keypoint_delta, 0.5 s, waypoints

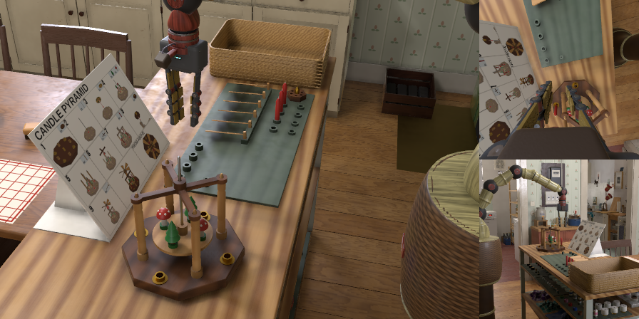R -109 657 1120, -1 100 -1, 91 1 -41, 30. Base. Camera 907, 1 57 82, 100 -2 0

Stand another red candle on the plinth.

R606540668503499504502499501 B500500500
